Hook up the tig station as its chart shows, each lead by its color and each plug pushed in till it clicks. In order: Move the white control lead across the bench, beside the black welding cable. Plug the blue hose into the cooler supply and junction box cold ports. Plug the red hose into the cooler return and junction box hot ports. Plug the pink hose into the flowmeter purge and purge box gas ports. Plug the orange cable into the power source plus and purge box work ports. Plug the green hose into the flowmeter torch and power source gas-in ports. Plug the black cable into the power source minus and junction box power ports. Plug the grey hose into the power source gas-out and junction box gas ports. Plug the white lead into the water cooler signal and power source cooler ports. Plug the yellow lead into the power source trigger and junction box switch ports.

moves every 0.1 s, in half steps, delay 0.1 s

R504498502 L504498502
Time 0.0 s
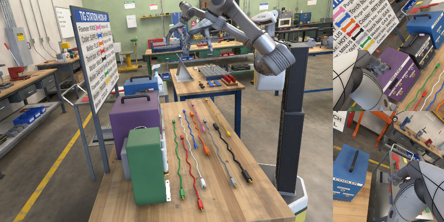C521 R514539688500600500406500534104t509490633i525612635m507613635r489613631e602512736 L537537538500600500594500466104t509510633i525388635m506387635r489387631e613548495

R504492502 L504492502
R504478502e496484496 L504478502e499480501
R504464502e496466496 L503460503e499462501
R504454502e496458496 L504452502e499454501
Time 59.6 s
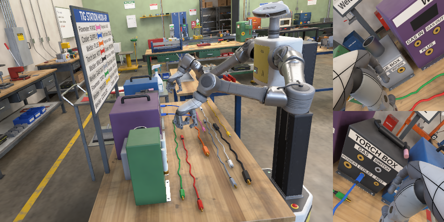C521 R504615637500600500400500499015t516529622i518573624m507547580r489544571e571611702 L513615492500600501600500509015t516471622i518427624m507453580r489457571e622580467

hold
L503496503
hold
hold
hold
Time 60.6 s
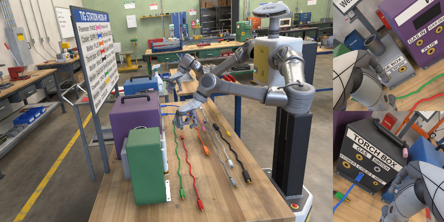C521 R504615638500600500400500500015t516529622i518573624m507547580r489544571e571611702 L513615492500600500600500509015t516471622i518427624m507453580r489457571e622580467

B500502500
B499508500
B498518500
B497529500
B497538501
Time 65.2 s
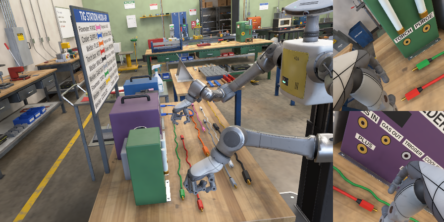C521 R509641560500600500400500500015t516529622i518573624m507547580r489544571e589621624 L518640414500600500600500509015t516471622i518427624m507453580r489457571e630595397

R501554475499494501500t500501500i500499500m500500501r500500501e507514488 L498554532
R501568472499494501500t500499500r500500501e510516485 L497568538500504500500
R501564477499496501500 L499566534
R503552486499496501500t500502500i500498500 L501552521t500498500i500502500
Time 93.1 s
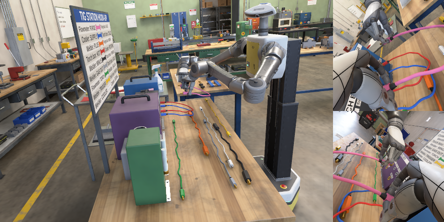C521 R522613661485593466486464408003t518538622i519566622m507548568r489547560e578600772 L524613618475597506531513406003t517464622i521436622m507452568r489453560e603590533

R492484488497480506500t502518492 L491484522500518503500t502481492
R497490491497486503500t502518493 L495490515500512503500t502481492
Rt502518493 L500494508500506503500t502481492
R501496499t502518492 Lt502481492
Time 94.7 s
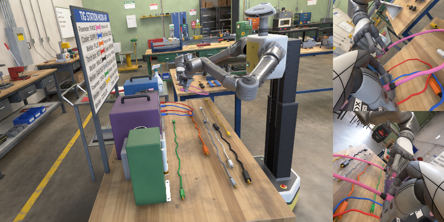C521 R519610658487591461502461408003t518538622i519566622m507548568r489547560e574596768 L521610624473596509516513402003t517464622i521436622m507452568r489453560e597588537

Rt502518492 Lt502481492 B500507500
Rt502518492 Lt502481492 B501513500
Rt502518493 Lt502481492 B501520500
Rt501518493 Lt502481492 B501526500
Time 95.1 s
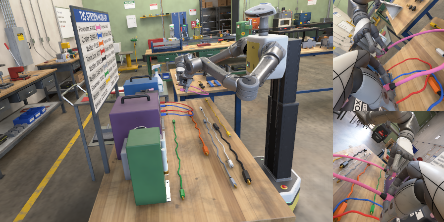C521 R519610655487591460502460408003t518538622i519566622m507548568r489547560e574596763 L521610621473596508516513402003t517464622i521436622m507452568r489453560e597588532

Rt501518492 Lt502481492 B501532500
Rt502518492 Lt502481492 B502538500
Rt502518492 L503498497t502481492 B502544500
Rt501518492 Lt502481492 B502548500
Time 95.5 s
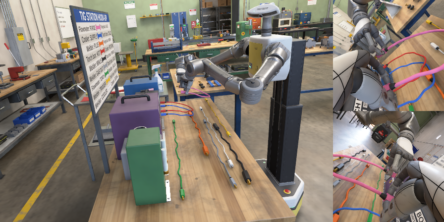C521 R519610642487591461502461408003t518538622i519566622m507548568r489547560e574596751 L521610608473596509516513402003t517464622i521436622m507452568r489453560e597588521

Rt501518492 Lt502481492 B503553500
Rt501518492 Lt502481492 B503557501
Rt501518492 Lt502481492 B503561501
Rt501518492 Lt502481492 B503564500
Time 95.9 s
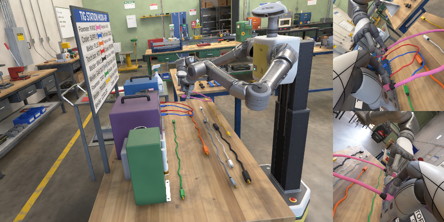C521 R519610616487591461502461408003t518538622i519566622m507548568r489547560e574596722 L521610581473596509516513402003t517464622i521436622m507452568r489453560e597588491

Rt501518492 Lt502481492 B503567500
Rt501518492 Lt502481492 B503569501
Rt501518492 Lt502481492 B503571501
Rt501518492 Lt502481492 B504572500
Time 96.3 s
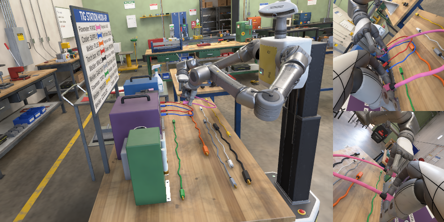C521 R519610590487591461502461408003t518538622i519566622m507548568r489547560e574596700 L521610555473596509516513402003t517464622i521436622m507452568r489453560e597588469

Rt501518492 Lt502481492 B504572500
Rt501518493 Lt502481492 B503572500
Rt501518493 Lt502481492 B503571500
Rt501518492 Lt502481492 B503570500
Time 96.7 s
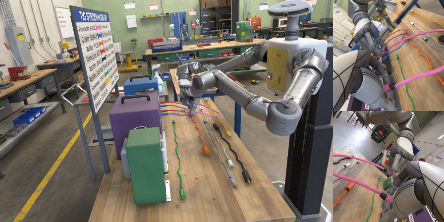C521 R519610554487591461502461408003t518538622i519566622m507548568r489547560e574596660 L521610520473596509516513402003t517464622i521436622m507452568r489453560e598588430

Rt501518492 Lt502481492 B503567501
Rt501518492 Lt502481492 B503565501
Rt501518492 Lt502481492 B503562500
Rt501518492 Lt502481492 B503559500
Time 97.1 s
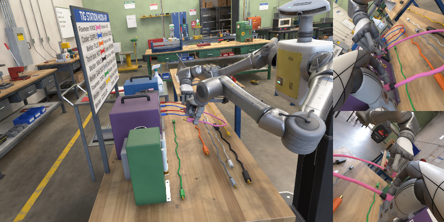C521 R520610528487591461503461408003t518538622i519566622m507548568r489547560e574596638 L521610494473596509516513402003t517464622i521436622m507452568r489453560e598588408

Rt501518492 Lt502481492 B503554500
Rt501518492 Lt502481492 B502550500
Rt501518492 Lt502481492 B502545500
Rt501518492 Lt502481492 B502540501
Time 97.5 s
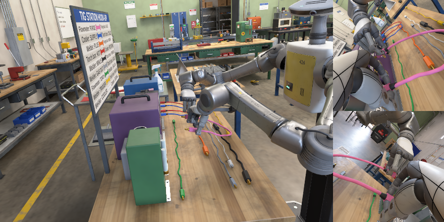C521 R520610501487591461503461408003t518538622i519566622m507548568r489547560e574596610 L521610467473596509516513402003t517464622i521436622m507452568r489453560e598588379

Rt501518492 Lt502481492 B502534501
Rt501518492 Lt502481492 B501528500
Rt501518492 Lt502481492 B501522500
Rt501518492 Lt502481492 B501515500
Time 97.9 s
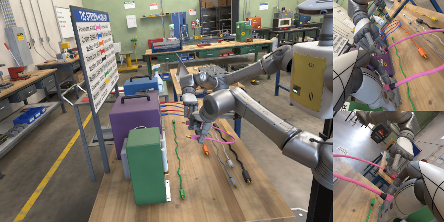C521 R520610487487591461503461408003t518538622i519566622m507548568r489547560e574596597 L521610453473596509516514402003t517464622i521436622m507452568r489453560e598588366

Rt501518492 Lt502481492 B501509500
Rt501518492 Lt502481492
Rt501518492 Lt502481492
Rt501518492 Lt502481492
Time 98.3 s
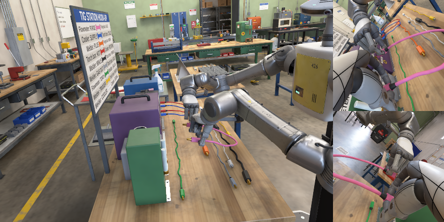C521 R520610484487591461503461408003t518538622i519566622m507548568r489547560e574596595 L521610450473596509516513402003t517464622i521436622m507452568r489453560e598588364

Rt501518492 Lt502481492
Rt501518492 Lt502481492
Rt501518493 Lt502481492
Rt501518493 Lt502481492
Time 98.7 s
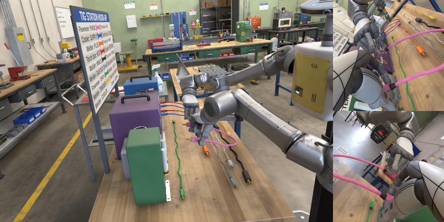C521 R520610484487591461503461408003t518538622i519566622m507548568r489547560e574596594 L521610450473596509516513402003t517464622i521436622m507452568r489453560e598588364

Rt501518492 Lt502481492
Rt501518492 Lt502481492
Rt501518492 Lt502481492
Rt501518492 Lt502481492
R500502500t501518492 L500502503t502481492
R496512498t501518492 L494512503t502481492
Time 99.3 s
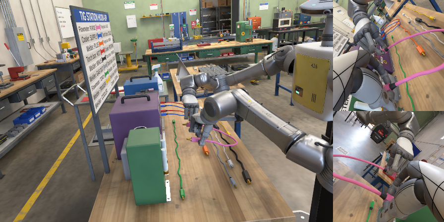C521 R520610484487591461503461408003t518538622i519566622m507548568r489547560e574596594 L521610450473596509516513402003t517464622i521436622m507452568r489453560e598588364

R487528495t501518492 L486528505t502481492
R478546491t501518492 L477546511t502481492
R469562488500502500500t501518492 L468562513t502481492
R464574485t501518492 L461578514t502481492
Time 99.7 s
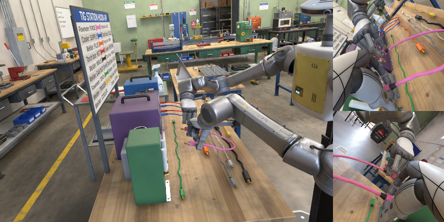C521 R516618483488591461503461408003t518538622i519566622m507548568r489547560e574600590 L517618452474596509516513402003t517464622i521436622m507452568r489453560e596593368

R461580485t501518492 L459582514t502481492
R462578486501502501500t501518492 L463580513500502500500t502481492
R466572490t501518492 L466572510t502481492
R472562493t501518492 L471564508t502481492
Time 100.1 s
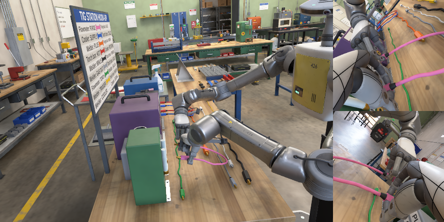C521 R508633480488591461502461408003t518538622i519566622m507548568r489547560e573605583 L509634454474596509515513402003t517464622i521436622m507452568r489453560e594599374

R477552496500502503500t501518492 L477552505t502481492
R483540497t501518492 L483540502t502481492
R489528500t501518492 L489528500t502481492
R494516500t501518492 L493518501t502481492
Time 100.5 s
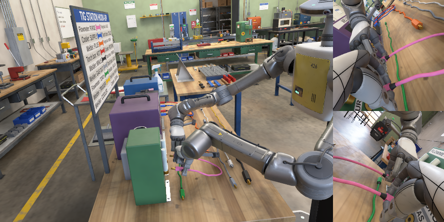C521 R501646478487591461502461408003t518538622i519566622m507548568r489547560e573609576 L503647455475596509515513402003t517464622i521436622m507452568r489453560e592604380

R497510503t501518493 L497510500t502481492
Rt501518493 Lt502481492
R503498500t501518492 Lt502481492
Rt501518492 Lt502481492
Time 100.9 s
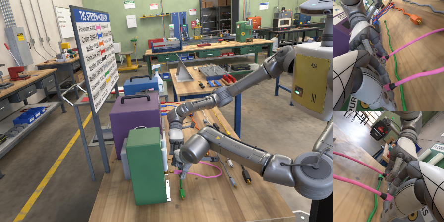C521 R500649478486591461501461408003t518538622i519566622m507548568r489547560e573610575 L502649455474596509515514402003t517464622i521436622m507452568r489453560e592605381

Rt501518492 Lt502481492
Rt501518492 L501498501t502481492
Rt501518492 Lt502481492
R503496500t501518492 Lt502481492
Rt501518492 Lt502481492
Rt501518492 Lt502481492
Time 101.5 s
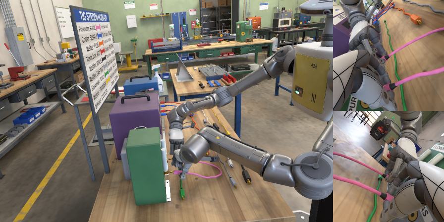C521 R500648478486591461501461408003t518538622i519566622m507548568r489547560e573609575 L502649455474596509515513402003t517464622i521436622m507452568r489453560e591605381

Rt501518492 Lt502481492
Rt501518492 Lt502481492
R501496501t501518492 Lt502481492
R496498501t501518492 L496498501500498503500t502481492
R489498500500502497500t501518492 L489498502500496503500t502481492
R483498499t501518492 L484498501t502481492
R482498501t501518492 L482496501501498501500t502481492
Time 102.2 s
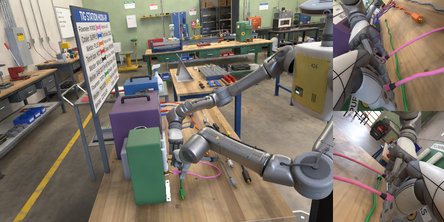C521 R498648478487591461500461408003t518538622i519566622m507548568r489547560e572608573 L500649455473596509517514402003t517464622i521436622m507452568r489453560e590605382

R484498501t501518492 L483496502501498501500t502481492
R487496501t501518492 L487498501t502481492
R491494503t501518492 L493494498t502481492
R496492504t501518493 L496488498499498501500t502481492
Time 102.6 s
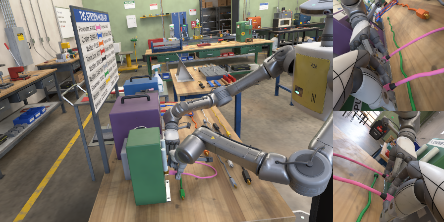C521 R495648478487591461500461408003t518538622i519566622m507548568r489547560e570607570 L496649455473596509517514403003t517464622i521436622m507452568r489453560e589604384

R498490504t500518493 L500486500498498504500t502481492
R498488504t500518492 L500484500500500508500t502481492
R497490503500502503500t501518492 L500488500500498514500t502481492
R499494501500504506500t501518492 L499492501499498517500t502481492
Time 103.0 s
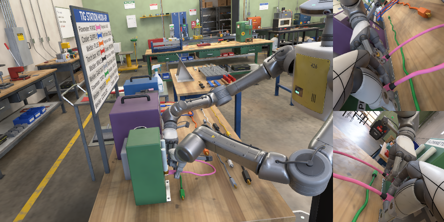C521 R494647479487591461500461408003t518538622i519566622m507548568r489547560e570606570 L495647455468595508517515403003t517463622i521436622m507452568r489453560e590605383

R499496501t500518492 L497494500500498511500t502481492
Rt500518492 L499494501500500506500t502481492
Rt500518492 Lt502481492
Rt500518492 Lt502481492
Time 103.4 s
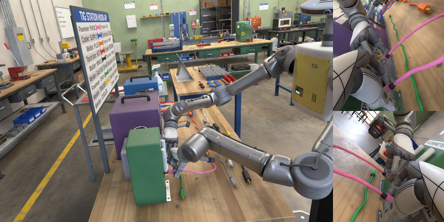C521 R493647479485591462500461408003t518538622i519566622m507548568r489547560e570607571 L495647455462592508517515403003t517463622i521436622m507452568r489453560e591606382

Rt500518493 Lt502481492
Rt500518493 Lt502481492
R499496501500500503500t500518493 L497496500500498506500t502481492
R496496501500502506500t500518492 L497496500498498513500t502481492
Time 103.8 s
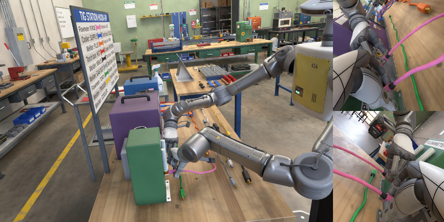C521 R493647479484591462500461408003t518538622i519566622m507548568r489547560e570607571 L495647455461592508517515403003t517463622i521436622m507452568r489453560e591606382

R493496501500504508500t500518492 L496494501498500518500t502481492
R491496503500504511500t500518492 L493494501499500523500t502481492
R493496501498504510500t500518492 L493494501499500520500t502481492
R494496503498504507500t500518492 L494496500498500516500t502481492
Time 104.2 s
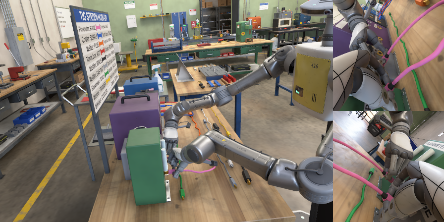C521 R492646478478590462500461408003t518538622i519566622m507548568r489547560e571608572 L493646454448585506515516403003t517464622i521436622m507452568r489453560e595610381

Rt500518492 L496494501t502481492
R497496503500500503500t500518492 L499494501501500504500t502481493
Rt500518492 Lt502481493
Rt500518492 Lt502481492
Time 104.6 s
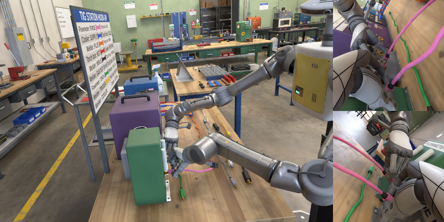C521 R492646479476589462501461408003t518538622i519566622m507548568r489547560e572608572 L493646454445583506514517402003t517463622i521436622m507452568r489453560e597611381

Rt500518492 Lt502481492
Rt500518492 Lt502481492
Rt500518492 Lt502481492
Rt500518492 Lt502481492
Rt500513495i502489495 Lt501487495i500511495
Rt500504499i501497499 Lt500496499i500503499
R500496500t500499500i500501500e494492497 L501498501t500501500i501500500
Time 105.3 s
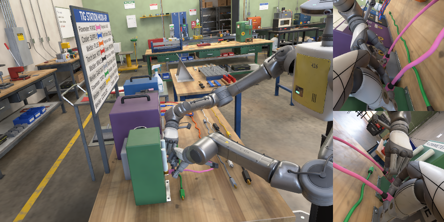C521 R492646479476589462501461408003t518538622i519566622m507548568r489547560e572608572 L493646454444583506514517402003t517464622i520436622m507452568r489453560e597611381

R503498500500500500500 L504498502499502499500i501499500
R508498500500498500500 L508500500497504494500i500499500
R517500501501496501500t500500499i500501500 L516502502496508487500t500500499i500499500
R521500499501496501500t500503500i500498500m500499512r500496511 L520502503495512483500t501496499i498502500m500501512r500503511
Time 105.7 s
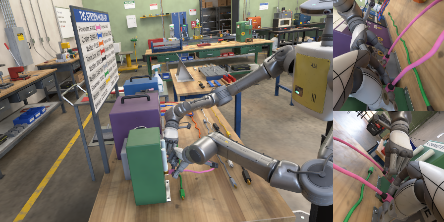C521 R492646479476589462501461408006t517536622i518567623m507548568r489547560e571608573 L493646454446584506513515402006t517466622i521434623m507452568r489453560e596610380

R523500498501496501500t501510497i502491497m500499510r500497509 L518500505495514483500t501488497i499509497m500501509r500503508
R520500498t502517494i503484493m500500503r500499503 L517502503496512484500t502483494i501514493m500500502r500501502
Rt501515494i502488494r500500497 L510500502498508489500t501484494i502514493
Rt501512496i501490496m500500497r500500497 Lt502483493i503514493m500500497r500500497
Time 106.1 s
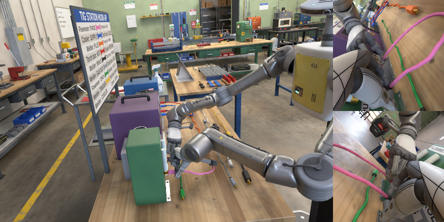C521 R496647478476589462504462408000t518541621i520562621m507547575r489544567e573609575 L497647455457590507505511401000t518461621i519439621m507453575r489456567e592604380

Rt501514495i502489495m500500497r500501497 Lt501485494i502512494m500500497r500499497
Rt500508498i501494498m500500497r500501497 Lt501486495i500510495m500500497
R504498502t500507498i500495498m500500497r500501497 L503498503t501484494i500512495m500500497r500499497
Rt501509497i501493497m500500497r500501497 Lt501486495i502510496m500500497r500499497
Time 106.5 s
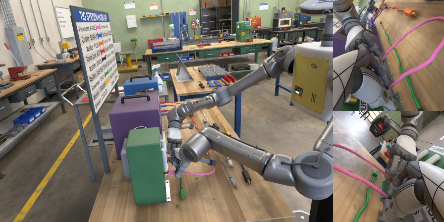C521 R496647478476589462504462408000t518541621i520562622m507548571r489545563e573609575 L498647455459591508505510401000t518460622i519440621m507453571r489455563e592604380

Rt501511496i502490496m500501497 Lt501491497i501506498m500499497
R503498500t501513495i502489495r500501499 Lt501489496i501508497r500499499
Rt501515494i502487494 Lt501487495i501510496m500499499
Rt502517493i503485492 Lt501485494i502512495
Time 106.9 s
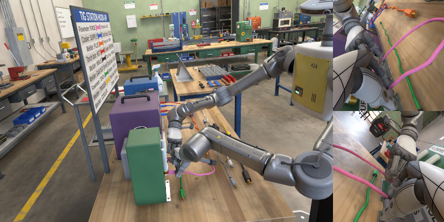C521 R496647478476589462504462408000t518541622i519562622m507548568r489546560e573609575 L498647455459591508505510401000t518460622i519440622m507452568r489454560e592604380

Rt502522490i504481489 Lt502479491i503517491
R503496500t503526487i502477485 L499494501t503472486i505522485m500500501
R500496500t503526487 L496492501t504471485i505523484
R494496503t502524489i503479487 L493492501t503471485i504524484
